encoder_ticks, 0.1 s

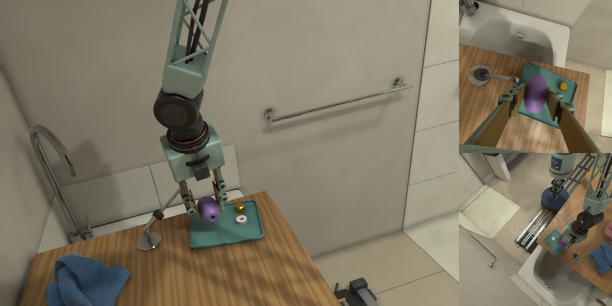R joints -37 59 91 -32 23 62, 802 499 79, 27 -6 -96, 7 -99 8, 52. Torso joints 239. Base. Camera 46 563 638, 86 -16 -48, -26 -96 -14
1624,2716,3081,1683,2312,2749,52,239,0,0,2048

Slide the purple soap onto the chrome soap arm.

1631,2704,3063,1777,2354,2548,45,239,0,0,2048
